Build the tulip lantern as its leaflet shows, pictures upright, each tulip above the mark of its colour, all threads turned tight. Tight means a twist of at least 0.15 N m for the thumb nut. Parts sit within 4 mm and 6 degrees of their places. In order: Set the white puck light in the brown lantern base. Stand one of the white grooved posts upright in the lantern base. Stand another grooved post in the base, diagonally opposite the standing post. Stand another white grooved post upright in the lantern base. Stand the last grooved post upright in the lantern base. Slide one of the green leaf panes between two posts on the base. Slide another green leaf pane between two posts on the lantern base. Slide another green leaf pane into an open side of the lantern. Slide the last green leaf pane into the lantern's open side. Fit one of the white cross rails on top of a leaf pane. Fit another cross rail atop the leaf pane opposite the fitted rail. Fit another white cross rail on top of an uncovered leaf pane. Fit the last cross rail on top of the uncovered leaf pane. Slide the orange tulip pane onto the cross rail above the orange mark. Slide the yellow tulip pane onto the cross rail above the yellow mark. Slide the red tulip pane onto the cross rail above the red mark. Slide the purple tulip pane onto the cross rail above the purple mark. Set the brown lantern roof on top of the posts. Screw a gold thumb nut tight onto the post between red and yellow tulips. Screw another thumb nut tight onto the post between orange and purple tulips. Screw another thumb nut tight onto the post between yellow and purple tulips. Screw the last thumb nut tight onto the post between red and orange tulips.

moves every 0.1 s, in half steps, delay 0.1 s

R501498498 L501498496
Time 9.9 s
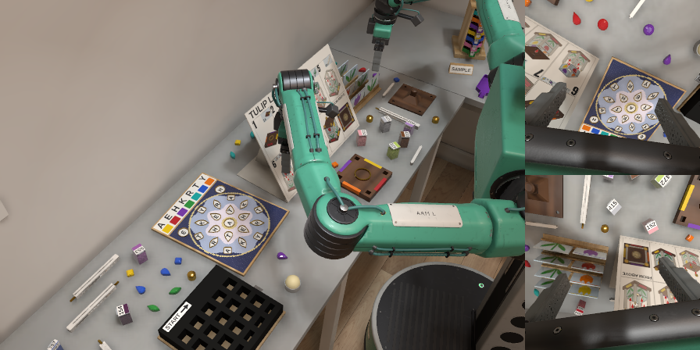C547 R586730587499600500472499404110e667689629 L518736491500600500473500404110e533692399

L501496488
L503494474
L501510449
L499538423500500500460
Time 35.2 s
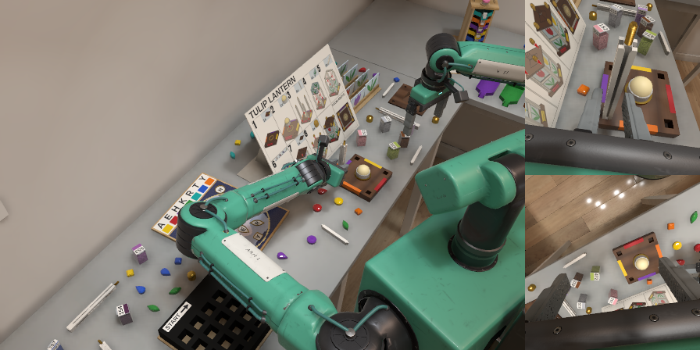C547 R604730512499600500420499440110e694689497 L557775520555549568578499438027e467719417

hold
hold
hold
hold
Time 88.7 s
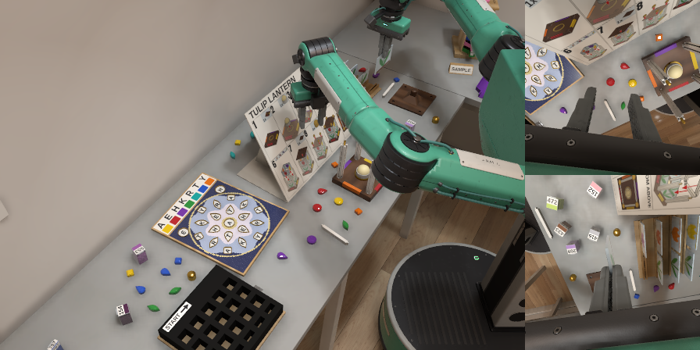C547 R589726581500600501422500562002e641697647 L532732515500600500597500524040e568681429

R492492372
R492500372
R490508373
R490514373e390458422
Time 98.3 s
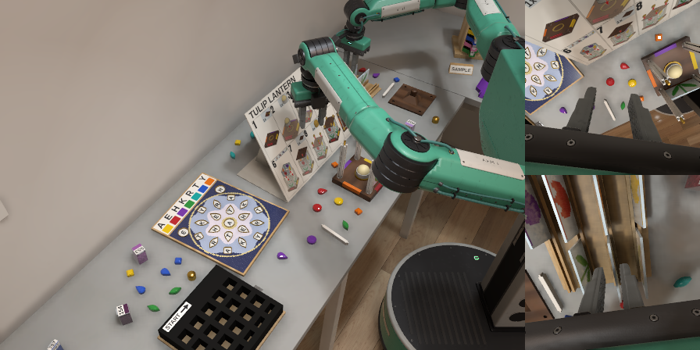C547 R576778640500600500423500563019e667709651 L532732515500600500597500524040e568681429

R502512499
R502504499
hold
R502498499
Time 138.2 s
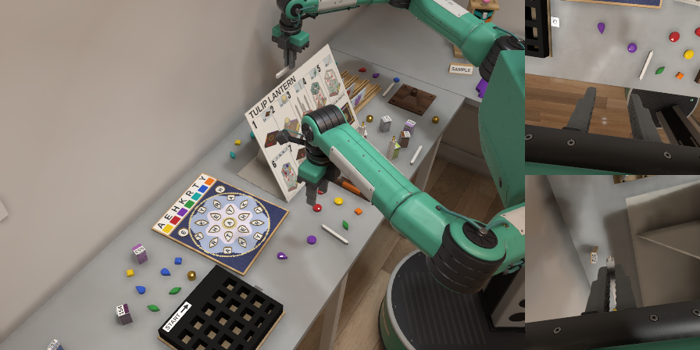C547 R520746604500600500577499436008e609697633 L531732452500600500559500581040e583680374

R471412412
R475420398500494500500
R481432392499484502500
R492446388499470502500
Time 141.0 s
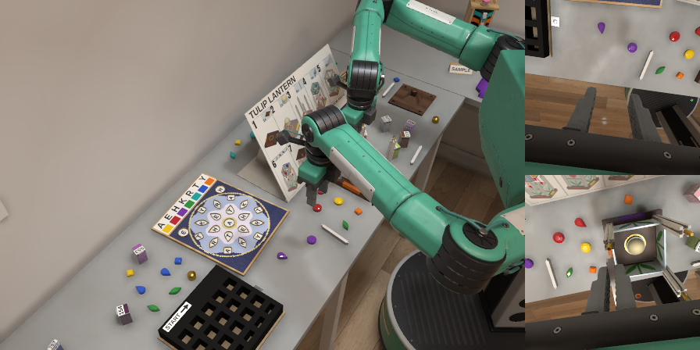C547 R560748517500600500562500578008e583695606 L531732452500600501559500581040e583680374

hold
hold
R502500501498500499500
R502504501496500499500
R502506501497500497500
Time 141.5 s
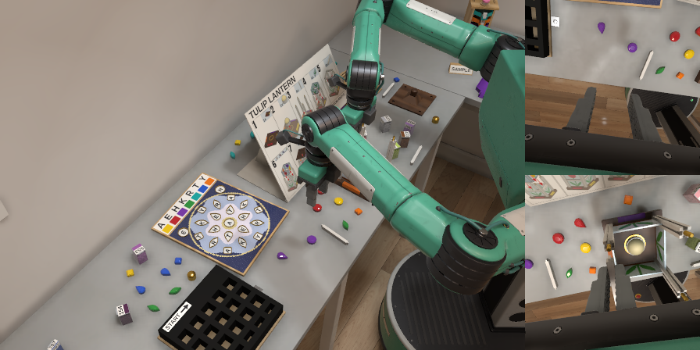C547 R560748518500600499562500578008e583695607 L531732452500600501559500581040e583680374

R502508501495500495500
R502508501495500495500
R502510501495500495500
R502510501497500495500
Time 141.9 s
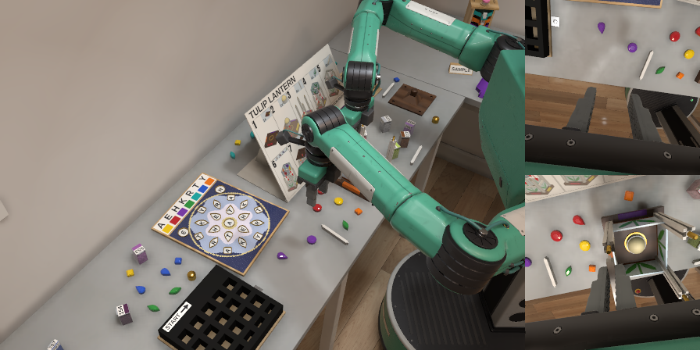C547 R560750518504600496562501578008e584698608 L531732452500600501559500581040e583680374

R502510499497500497500
R504508499
R504508499
R502510499
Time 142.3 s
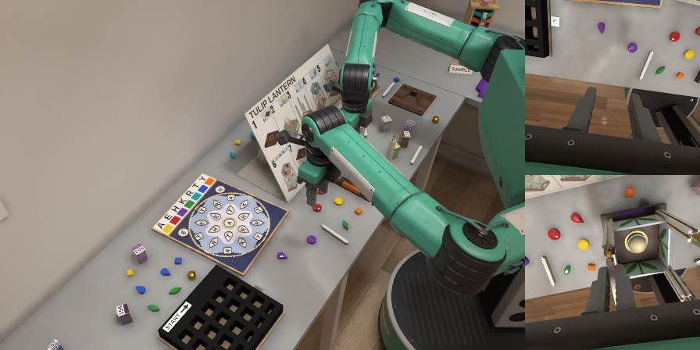C547 R560753518506600494562501578008e584700609 L531732452500600501559500581040e583680374

R502510501
R499504502
R499500502501500502500
R502500501505500505500
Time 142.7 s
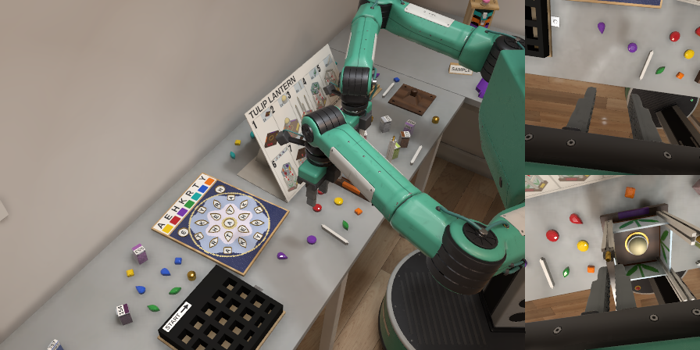C547 R560755518506600494562501578008e584700609 L531732452500600500559500581040e583680374

R502500501506500508500
R502500501506500508500
R502502501506500508500
hold
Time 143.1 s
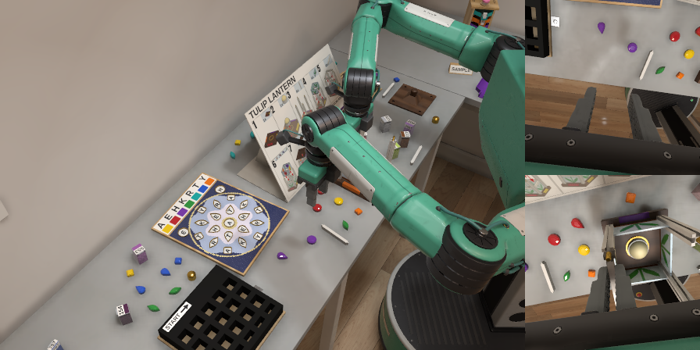C547 R560755518500600499562501578008e583699607 L531732452500600500559500581040e583680374

hold
R504512499
R504530499
R502552499
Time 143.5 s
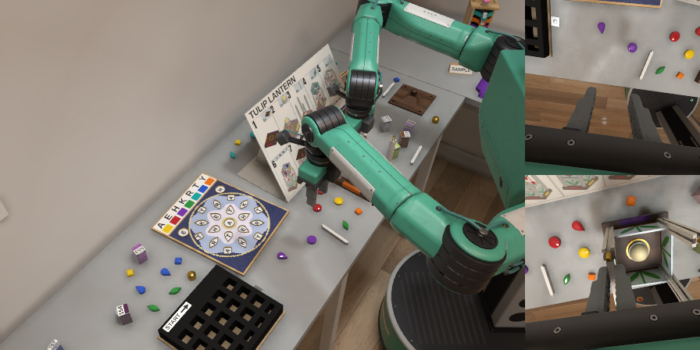C547 R560757518499600500562501578008e583701607 L531732452500600501559500581040e583680374

R502566499
R502558499
R502536501e497516495
R502520501e499504498
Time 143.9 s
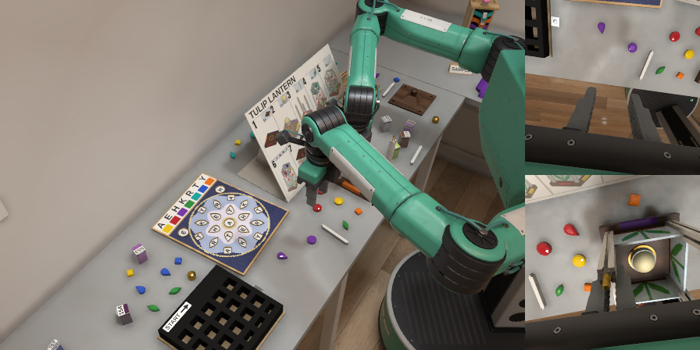C547 R560770518499600500562501578008e582707607 L531732452500600500559500581040e583680374

R502508501500500500510e499504498
R502502499500500500508
R502498499
hold
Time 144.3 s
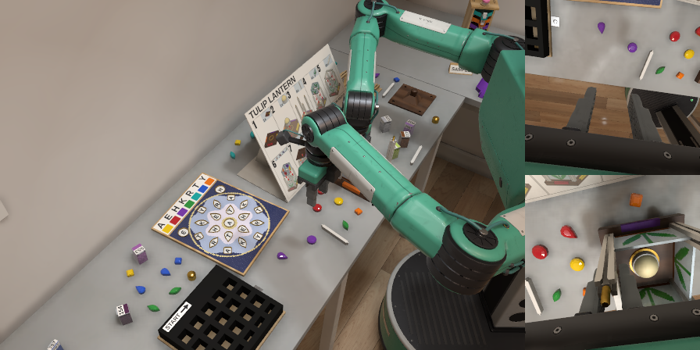C547 R560772518499600500562501578016e582707606 L531732452500600501559500581040e583680374

hold
hold
R502484501 L503488495500506500500
R502468501 L502476484500514500500
R500452494 L501474463500528500500
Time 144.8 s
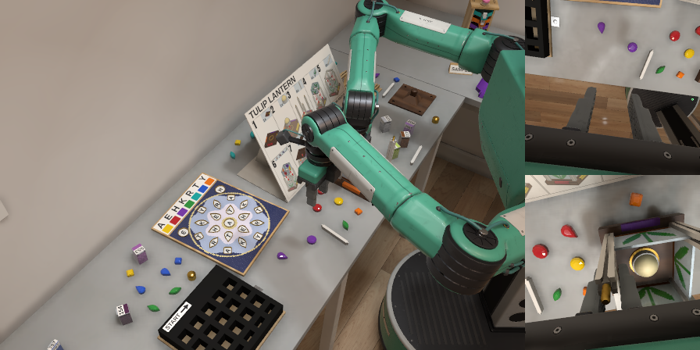C547 R560770518499600500562501578016e582705607 L531730451500600500562500579040e584680374

R494446484500502500500 L503480441500542500500
R485462461 L503496424500552500500
R476488442500504500522 L503512416500556500500
R466516423502506501500 L501520416500554500500
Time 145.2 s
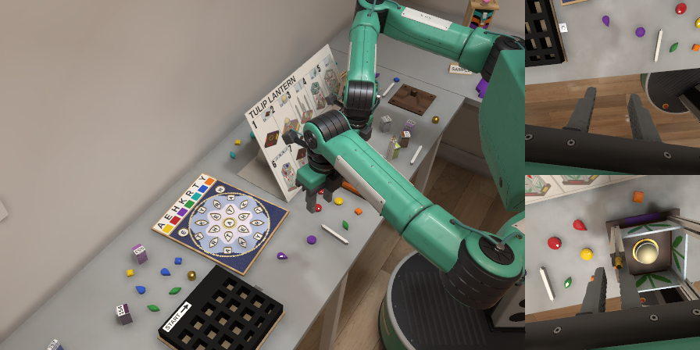C547 R558761512499600499563501578016e578702599 L531728438500600500584500554040e590683364

R463536414500506500500 L501518424501548498500
R460546407500506500500e461522403 L502512445500534500500e522510473
R460546407500506500500 L502506468500520500500
R463540412499506502500 L504500486
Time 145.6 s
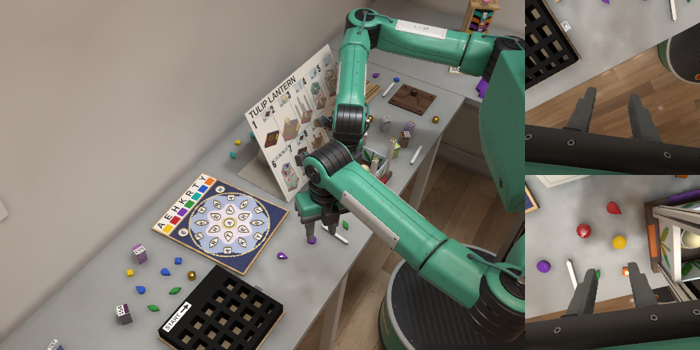C547 R548769492500600501567499575038e569706579 L530732423500600501597500526040e596686356

R465536421499506502500 L503500497498502499500
R474522441
R484510465
R493502486
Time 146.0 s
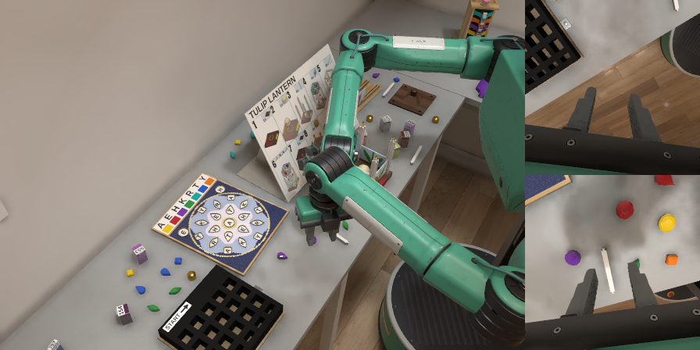C547 R542776477500600501569499572038e566710564 L530732422500600500597500524040e596686356

hold
hold
hold
hold
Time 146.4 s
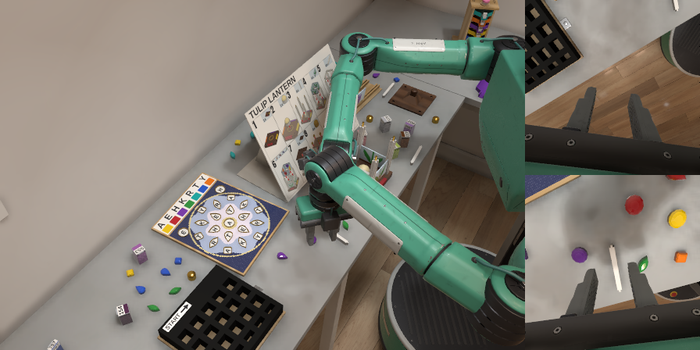C547 R541776476500600500569500573038e566710564 L530732422500600500597500524040e596686356

hold
L503496505
R501496502
L503498505
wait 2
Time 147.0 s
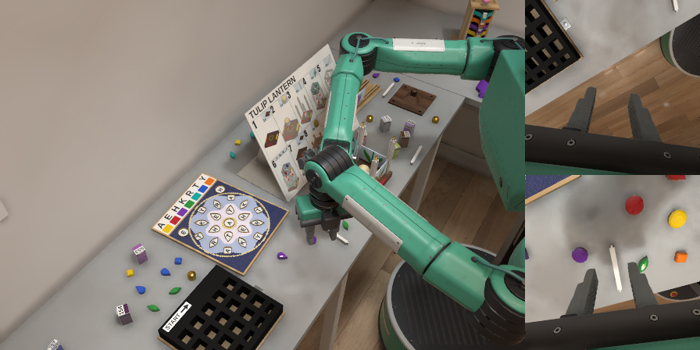C547 R541776476500600500569500573038e566710564 L531732422500600500597500524040e596686356

hold
R507510498498500499478
R514524493
R520544489
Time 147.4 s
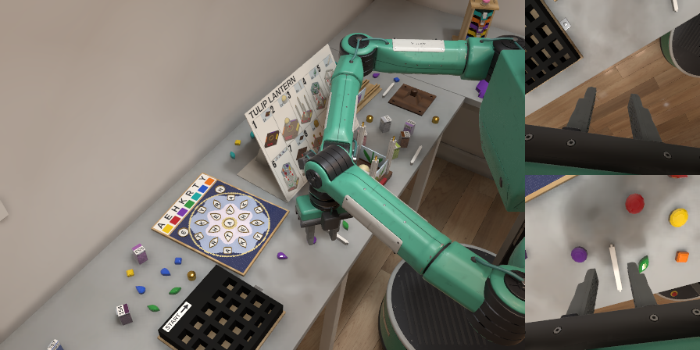C547 R542778475500600500569500572016e566712563 L531732422500600500597500524040e596686356

R522556485
R515554489
R507544498
R503530503
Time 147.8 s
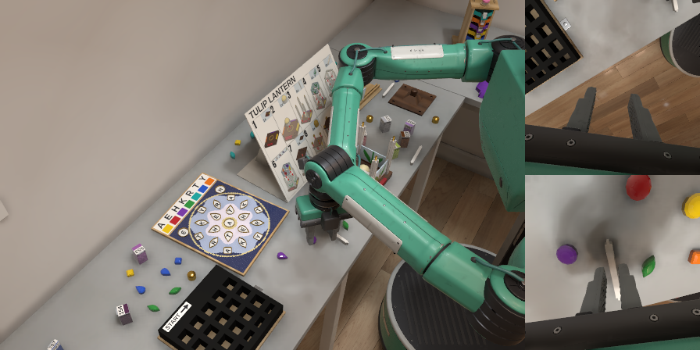C547 R545790473500600500569500572016e566718561 L530732422500600500597500524040e596686356

R503518503
R502510501
R502504501
R501500502
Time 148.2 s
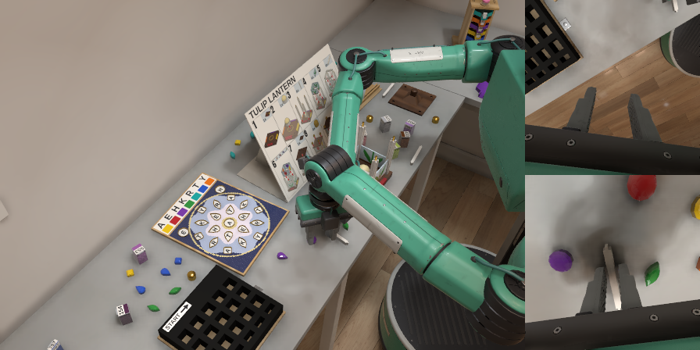C547 R545793473500600500569500572016e566720560 L531732422500600500597500524040e596686356

R501498502500502500484
hold
hold
hold
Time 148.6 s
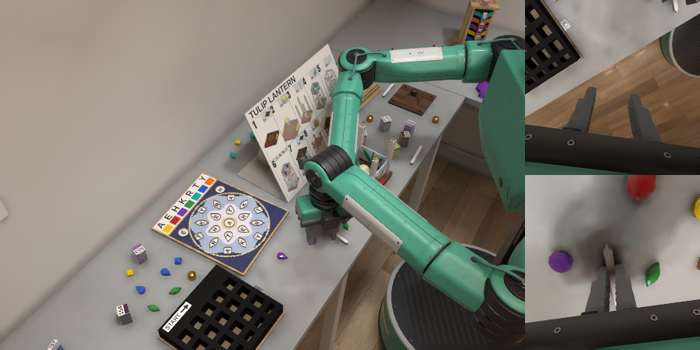C547 R545793473500600500570500572008e566720560 L531732422500600500597500524040e596686356

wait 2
R501482502
R503460503
R506428510500498500500
R513402522
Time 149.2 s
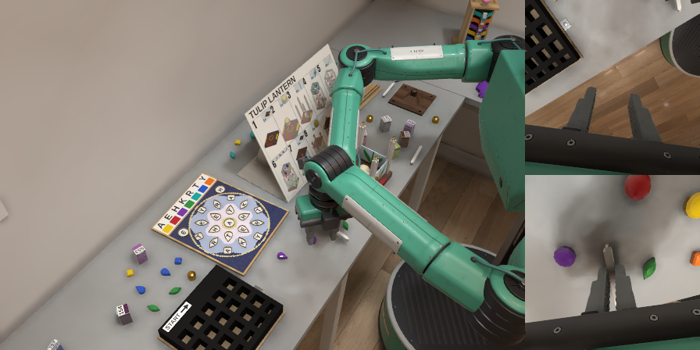C547 R545785473500600500569500572008e566716562 L530732422500600500597500524040e596686356

R523392545500498500500
R535396565
R541404579501496498500e519442579
R547412589
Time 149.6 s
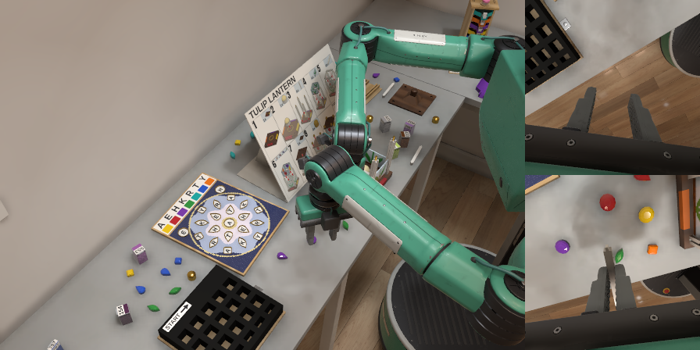C547 R552762486500600499568501574008e569703576 L531732422500600500597500524040e596686356

R551420596502496499500
R553426599500496500500
R551438596501496498500
R550448594501496498500
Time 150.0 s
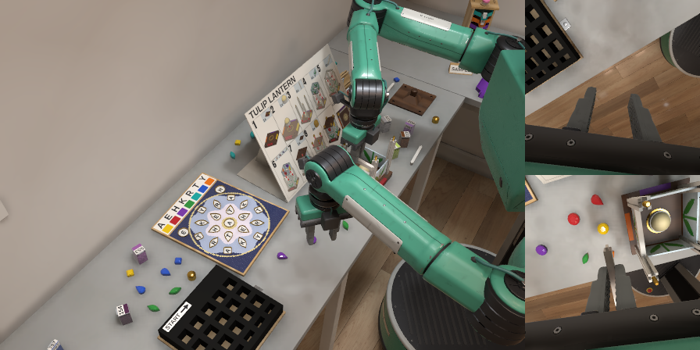C547 R563746506499600499565501576008e577694597 L531732422500600500597500524040e596686356

R553458599501496498500
R557470606502496499500
R554498601501496498500
R549526589
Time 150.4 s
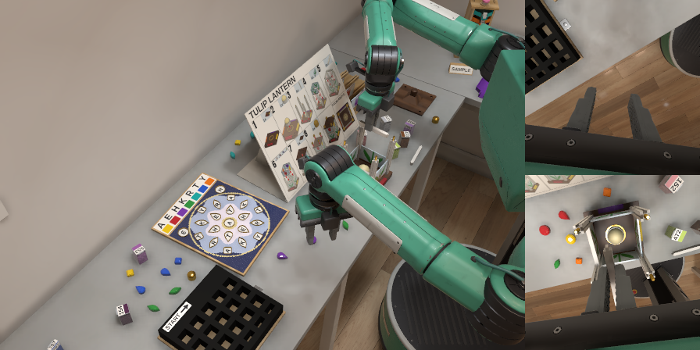C547 R574741527500600500563501578008e592694618 L531732422500600500597500524040e596686356

R532540558501498498500
R514536524
R505522505
hold
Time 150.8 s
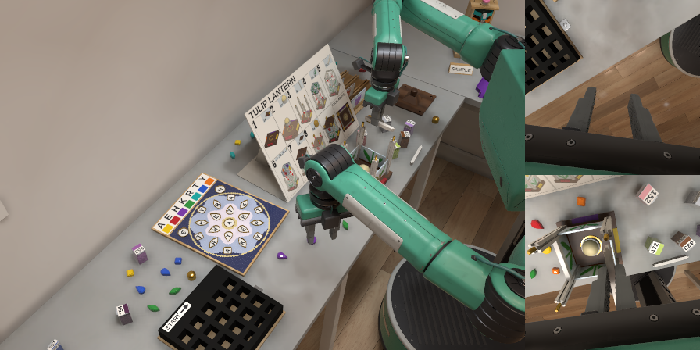C547 R579748535501600500562500578008e598699625 L530732423500600500597500524040e596686356

hold
hold
hold
hold
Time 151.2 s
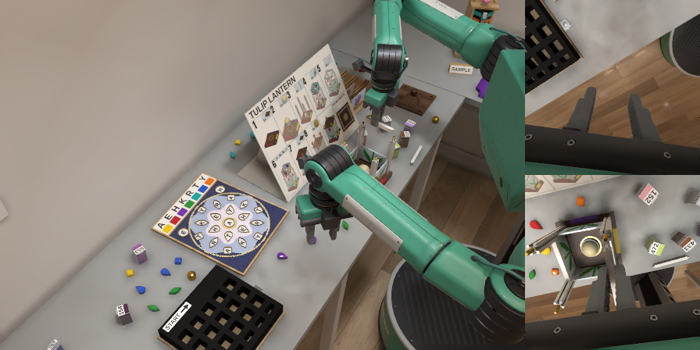C547 R579748535500600500562500578008e598699625 L531732423500600500597500524040e596686356

R501500498
hold
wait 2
R502500501
R502504499498500499500
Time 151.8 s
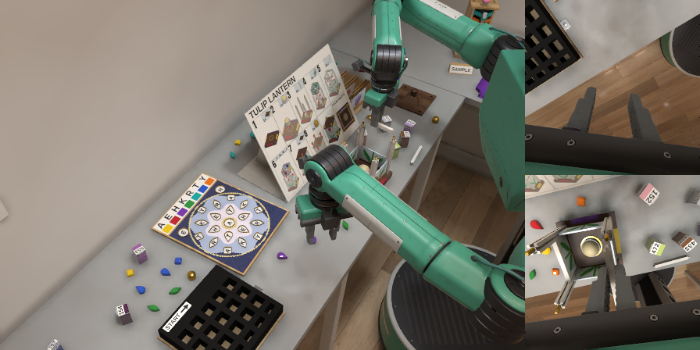C547 R579749535500600500562500578008e598699625 L531732423500600500597500524040e596686356

R504508499496500499500
R504510501495500497500e507504506
R502508501493500494500
R502508501496500493500
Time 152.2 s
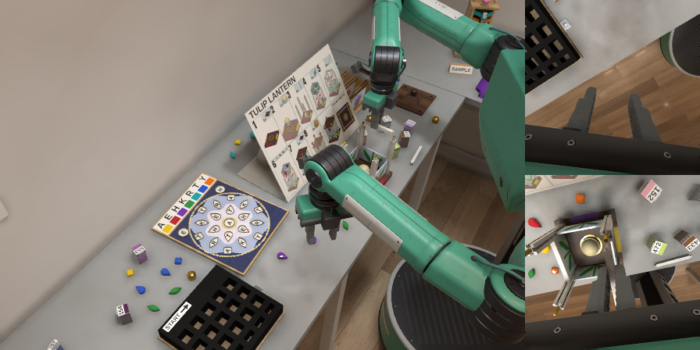C547 R579751535503600496562501578008e599700626 L531732423500600500597500524040e596686356

R502510501497500495500
R502510499
R502510499498500499500
R502510501
